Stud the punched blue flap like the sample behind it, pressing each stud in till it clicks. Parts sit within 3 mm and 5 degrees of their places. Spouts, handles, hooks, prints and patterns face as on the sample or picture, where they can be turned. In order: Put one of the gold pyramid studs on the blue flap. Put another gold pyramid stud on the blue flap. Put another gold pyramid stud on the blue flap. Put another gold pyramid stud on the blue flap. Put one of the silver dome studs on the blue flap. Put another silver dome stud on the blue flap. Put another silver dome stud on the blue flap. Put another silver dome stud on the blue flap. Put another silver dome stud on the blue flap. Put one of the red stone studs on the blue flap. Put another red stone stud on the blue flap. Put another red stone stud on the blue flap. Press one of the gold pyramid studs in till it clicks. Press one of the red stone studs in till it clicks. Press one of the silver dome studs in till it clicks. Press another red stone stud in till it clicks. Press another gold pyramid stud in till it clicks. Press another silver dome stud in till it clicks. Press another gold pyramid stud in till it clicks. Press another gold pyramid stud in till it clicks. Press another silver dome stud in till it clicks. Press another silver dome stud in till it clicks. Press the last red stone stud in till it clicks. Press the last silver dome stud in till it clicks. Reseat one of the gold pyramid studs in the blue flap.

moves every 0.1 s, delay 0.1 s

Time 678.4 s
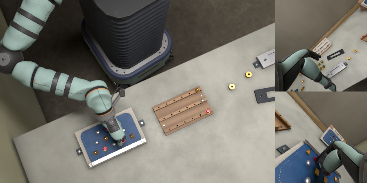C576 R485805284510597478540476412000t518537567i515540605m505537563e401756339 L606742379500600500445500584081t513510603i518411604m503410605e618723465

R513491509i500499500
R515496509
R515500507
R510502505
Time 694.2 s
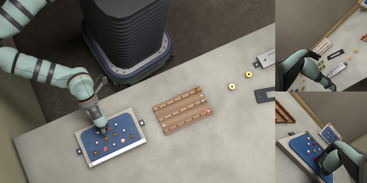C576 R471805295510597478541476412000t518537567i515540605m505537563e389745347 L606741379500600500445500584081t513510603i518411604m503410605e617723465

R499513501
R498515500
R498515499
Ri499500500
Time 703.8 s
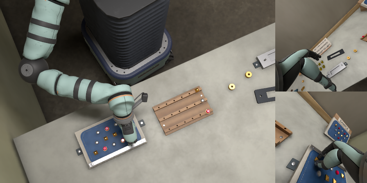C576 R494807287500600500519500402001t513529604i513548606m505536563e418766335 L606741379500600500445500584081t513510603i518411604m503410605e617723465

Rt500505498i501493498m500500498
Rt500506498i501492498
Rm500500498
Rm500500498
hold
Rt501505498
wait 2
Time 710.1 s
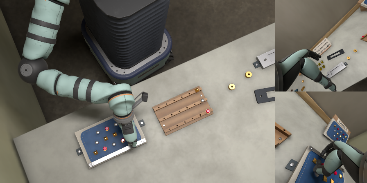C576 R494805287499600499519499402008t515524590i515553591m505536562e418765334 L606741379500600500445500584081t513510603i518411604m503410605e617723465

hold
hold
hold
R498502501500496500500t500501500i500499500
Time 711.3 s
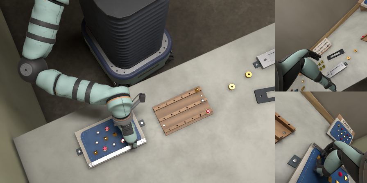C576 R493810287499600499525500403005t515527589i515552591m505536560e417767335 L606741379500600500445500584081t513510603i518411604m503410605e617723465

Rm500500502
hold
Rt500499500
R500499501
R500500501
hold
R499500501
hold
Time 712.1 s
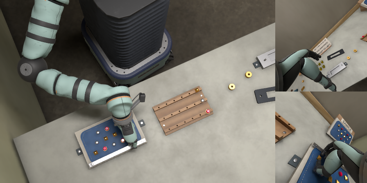C576 R493810287500600499525499403008t514524591i515554592m505536562e417767335 L606741379500600500445500584081t513510603i518411604m503410605e617723465

Ri499500500
hold
Rt500503500i500497500
Rt500505500i500495500
hold
Ri500495500
Rt500497500i501495500
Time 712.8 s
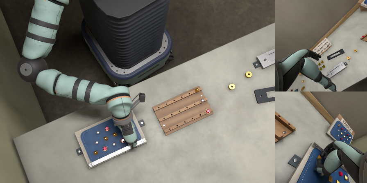C576 R493810287500600499525499403003t514528591i515551592m505536562e417767335 L606741379500600500445500584081t513510603i518411604m503410605e617723465

Rt500498499i500499499
Rt501502498i501496497m500500499
R500499501m500500498
Rm500500498
Rt500503499i501496498m500500498
Rt500504499i501495498m500500498
Rt500505498i501494498m500500498
Ri501493497m500500498
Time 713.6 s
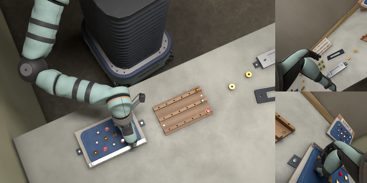C576 R493810287500600499525499403003t515527590i515549592m505536559e417767335 L606741379500600500445500584081t513510603i518411604m503410605e617723465

Rt500506497m500500498
R499500502t501507497i502492496m500500498
Rt501508497i502491496
Rt501508496m500501498
R500499501501499500500t500509496i501490495
hold
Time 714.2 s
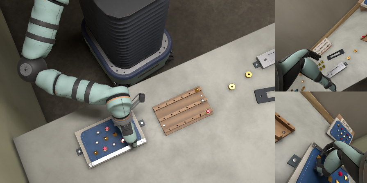C576 R493810287500600499525499403003t515528590i517549592m505537556e417767335 L606741379500600500445500584081t513510603i518411604m503410605e617723465

Rt500510495i501489494m500500498
R500500502
R501500502
R502500503500496500500
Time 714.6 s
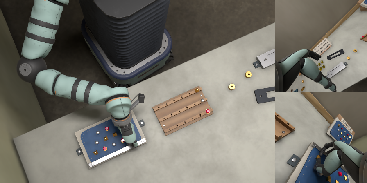C576 R493810286500600500525500403003t516528591i519549592m505537554e416767335 L605741379500600500445500584081t513510603i518411604m503410605e617723465

R502500504500492499500
R502500504500490499500
R502500503500489500500
R502500503500490501500
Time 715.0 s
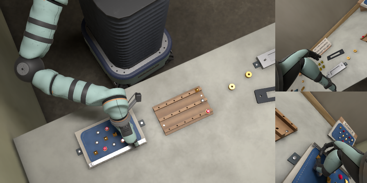C576 R493810286501600500535499406003t517527591i520549593m505537553e415766336 L605741379500600500445500584081t513510603i518411604m503410605e617723465

R502500504500492500500
R502501504500494500500t499511494i498488492m500501499
hold
hold
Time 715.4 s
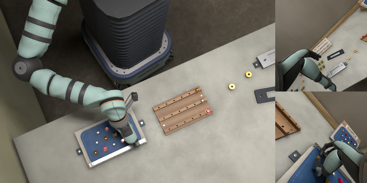C576 R493810286500600499544499410004t517527591i519550593m505538553e413765336 L605741379500600500445500584081t513510603i518411604m503410605e617723465

hold
hold
R501500504501500500500t500506497i499493496
R501499504501502500500t500500501i500499500
R501499504500506500500t500499500i500501500
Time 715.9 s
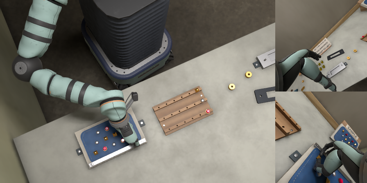C576 R493810287501600500543500410004t516527591i518550592m505538552e413765336 L605741379500600500445500584081t513510603i518411604m503410605e617723465

R500499503500509500500t501497500i501502500
R500499503500511500500t500496500i501502500
R500499502500512501500t500496500i501503500
R500499501500508501500t500498500
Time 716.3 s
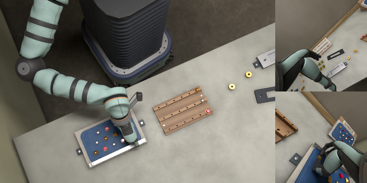C576 R493810287501600500529500404008t517525591i518552593m505538552e415766336 L606741379500600500445500584081t513510603i518411604m503410605e617723465

R500500501i500502500
Ri500502500
hold
Ri500502501
hold
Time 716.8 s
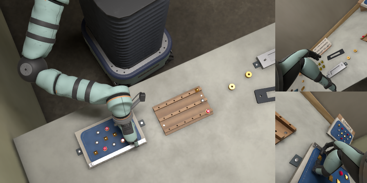C576 R494810288500600500525500403010t517523591i519554592m505538552e417767336 L606741379500600500445500584081t513510603i518411604m503410605e617723465

Rt498503500i497500500m500498510
Rt498505500i496495500
Ri497495500
Ri499495500
Rt500502500i500500499
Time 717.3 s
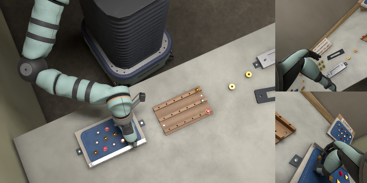C576 R494810287500600500525500403004t515527591i515551592m505536562e417767336 L606741379500600500445500584081t513510603i518411604m503410605e617723465

Ri500501499
Rt500503500
Rt500504500
hold
Rt500502498i500497499
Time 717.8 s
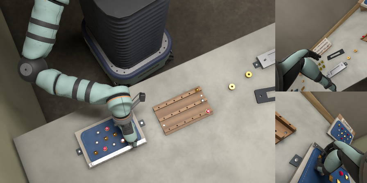C576 R494810287500600500525500403001t515531591i515553592m505536562e417767336 L606741379500600500445500584081t513510603i518411604m503410605e617723465

R500500500i501496498m500500499
Rt501502498i501495498m500500498
hold
Rm500500498
hold
R499500501
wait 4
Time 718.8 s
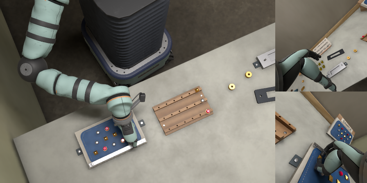C576 R494810287500600500525500403002t515529590i515551591m505536559e417767336 L606741379500600500445500584081t513510603i518411604m503410605e617723465

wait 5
R500499501
R500498501
R499497501
R499496501
R500495501t500504498
Rt500505497m500500499
Rt500506497i501495498
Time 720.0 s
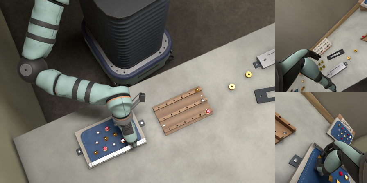C576 R494810287500600500525500403002t515529591i515551591m505536559e417767335 L606741379500600500445500584081t513510603i518411604m503410605e617723465

hold
Rt500507497i501494497m500501499
Rt500508496i501493496
Ri501492496
R499498501t501510495m500500499
Rt500503499i500498500
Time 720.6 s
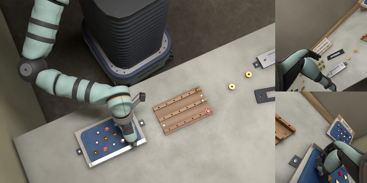C576 R494809287500600500525500403000t515534589i516546589m505537558e417767335 L606741379500600500445500584081t513510603i518411604m503410605e617723465

Rt500501500m500499500
Rt500502500m500500501
Rt500501503i500498503m500500505
Rt500501502
hold
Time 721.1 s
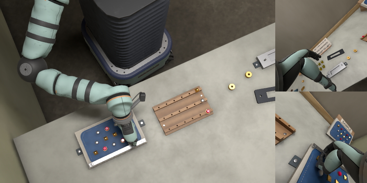C576 R494809287500600500525500403000t515536590i516545591m506536560e417767335 L606741379500600500445500584081t513510603i518411604m503410605e617723465

Rt501504498i501496498
Rt502512492i502489492m500500498
Rt504519486i504483486m500500497
R499500501
R499499501m500500497
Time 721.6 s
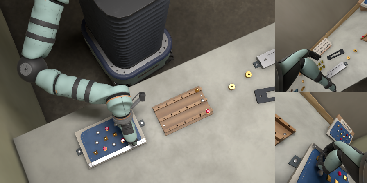C576 R494809287500600500525500403000t515536590i516544590m506537560e417766335 L606741379500600500445500584081t513510603i518411604m503410605e617723465

R499498501
Rm500500497
R499497501
Rt504518486i504483487m500500497
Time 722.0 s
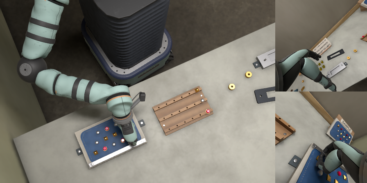C576 R493809287500600500525500403000t515536590i516544590m506537557e417766335 L606741379500600500445500584081t513510603i518411604m503410605e617723465

R500498501
Rm500500498
Rm500501498
hold
R499498501498500499500t503515489i503487490m500500501
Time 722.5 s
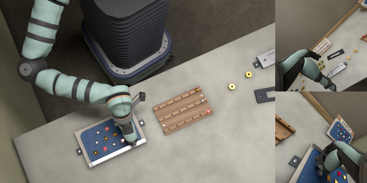C576 R494808287500600500525500403000t515536590i516544591m506537553e417766335 L606741379500600500445500584081t513510603i518411604m503410605e617723465

R498498500495500499500t501503496i501498497m500499505
R498498500495500499500t500491500i499509501m500499507
Rt500487501i499512501
Ri499510502m500500505
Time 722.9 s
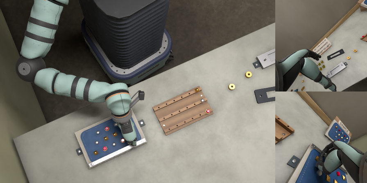C576 R493808287501600495525495403000t515533589i516548590m506536559e415767336 L606741379500600500445500584081t513510603i518411604m503410605e617723465

R500500501t500494501i499504501
R500501501
R499502501
R499502501
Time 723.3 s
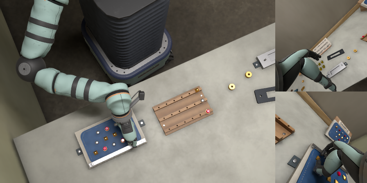C576 R493809287501600495525495403009t515524590i515555592m506536562e415767336 L606741379500600500445500584081t513510603i518411604m503410605e617723465

R500502501t500501500i500499500
R500502500
R499501500
hold
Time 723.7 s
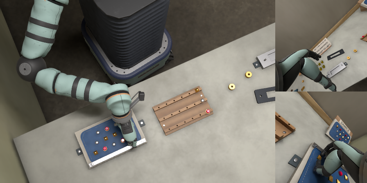C576 R493810287501600495525495403008t515525591i515554592m506536562e416768336 L606741379500600500445500584081t513510603i518411604m503410605e617723465

hold
R500499501
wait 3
Ri500500499
R499500501
hold
hold
Ri500500501
R499500500t500499501
R499501500
R499502500
Rt499503500i500496500
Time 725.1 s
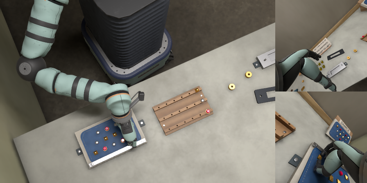C576 R493811287501600495525494403007t515526590i515553592m506536562e415768337 L606741379500600500445500584081t513510603i518411604m503410605e617723465

Rt500504500
R499503500i501495500
Ri501495500
Rt500497500i501495500
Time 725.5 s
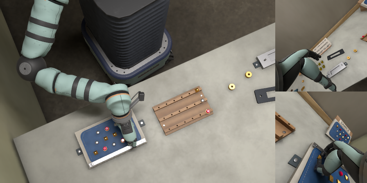C576 R493811287502600494525494403003t515528590i515551592m506536562e415768337 L606741379500600500445500584081t513510603i518411604m503410605e617723465

R499502501t500499500i500498499
Rt501509496i502491495m500500498
R499503502t502517491i503484489m500500497
Rt503521487i504481486
Rm500500497
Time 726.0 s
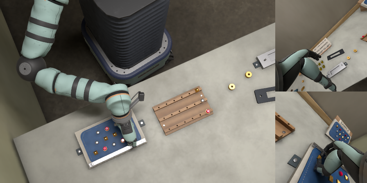C576 R493811287502600494525494403002t515528590i516550591m506537561e415768337 L606741379500600500445500584081t513510603i518411604m503410605e617723465

Ri504480487m500500497
Ri504480486
Rm500500497
hold
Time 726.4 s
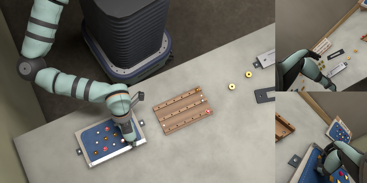C576 R493811287502600494525494403002t515529590i515550591m506537556e415768337 L606741379500600500445500584081t513510603i518411604m503410605e617723465

hold
Rm500500498
R499502501
R499503501
Rm500501499
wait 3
R499501501
R499500501
R499498501
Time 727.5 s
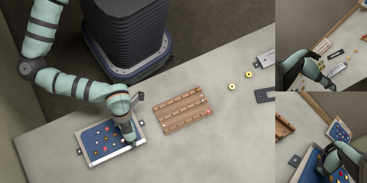C576 R493810287502600494525494403003t515529590i515550592m506538553e415768337 L606741379500600500445500584081t513510603i518411604m503410605e617723465

R499497501
R499496501t503521485
R499495501
hold
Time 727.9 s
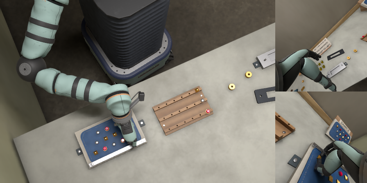C576 R493810287501600495525495403002t515529591i515550592m506538553e415768336 L606742379500600500445500584081t513510603i518411604m503410605e617723465

hold
R499495502
R499494502
R499493501
R499492501
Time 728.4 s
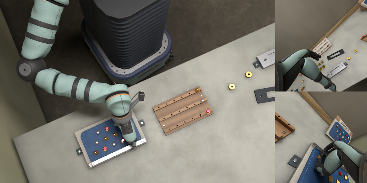C576 R493810287501600495525495403002t515529591i515549592m506538553e415768336 L606741379500600500445500584081t513510603i518411604m503410605e617723465

hold
Rt503524482i505477483
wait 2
R499493502
R499492502
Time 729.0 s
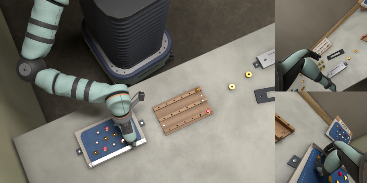C576 R493810287501600495525495403002t515529592i515549594m506538553e415768336 L606741379500600500445500584081t513510603i518411604m503410605e617723465

R499491501
R499491501i506477480
hold
hold
R499490501
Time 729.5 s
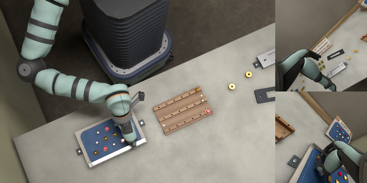C576 R493809287501600495525495403002t514529592i515549594m506538553e415767336 L606742379500600500445500584081t513510603i518411604m503410605e617723465

R499489501
R499488501
R499490502
hold
hold
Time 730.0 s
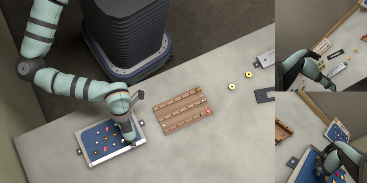C576 R493806287501600494525494403002t514529592i515549594m506538553e415766336 L605741380500600500445500584081t513510603i518411604m503410605e617723465

hold
hold
R499497501500495500500
R499497501500489500500
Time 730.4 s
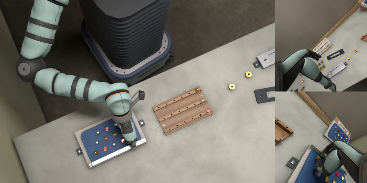C576 R493807287501600495525495403002t514529592i515549594m506538553e415766336 L606742379500600500445500584081t513510603i518411604m503410605e617723465

R499499501500488500500
R500500500500489500500
R500500500500493499500
R499500501
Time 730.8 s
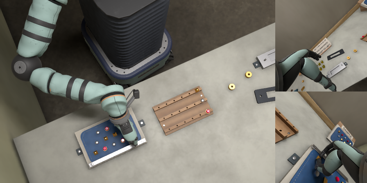C576 R493807287502600495541495409002t514529592i515549594m506538553e413765336 L606741379500600500445500584081t513510603i518411604m503410605e617723465

R499500501500500500500
R500501501
R500501501
hold
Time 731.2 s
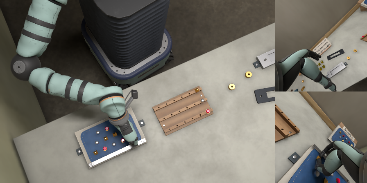C576 R493808287502600495542495410002t514529592i515549594m506538553e412765336 L606741379500600500445500584081t513510603i518411604m503410605e617723465

R499499501
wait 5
R499498501
hold
hold
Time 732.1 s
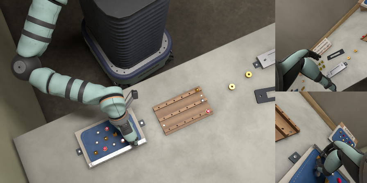C576 R493808287502600495542495410002t514529592i515549594m506538553e412765337 L606741379500600500445500584081t513510603i518411604m503410605e617723465

R499499501500501500500
R499501501500502500500
R499502501500502500500
R499503501
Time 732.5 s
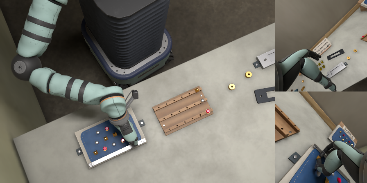C576 R493809287502600495541495409002t514529592i515549594m506538553e412765337 L606741379500600500445500584081t513510603i518411604m503410605e617723465

R499503501
R499504501
hold
R499504501
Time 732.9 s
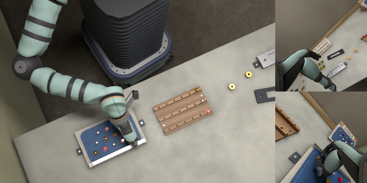C576 R493809287502600495540495409002t514529592i515549594m506538553e413766337 L606741380500600500445500584081t513510603i518411604m503410605e617723465

hold
hold
R499505501
R499507501
R499508501t504524484i506477482
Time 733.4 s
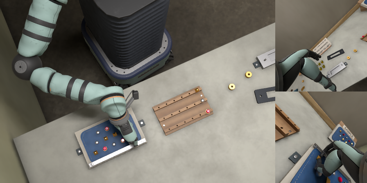C576 R493809287502600495540494409002t514529591i515549593m506538553e413766337 L606741380500600500445500584081t513510603i518411604m503410605e617723465

R499509501
hold
hold
R499511501
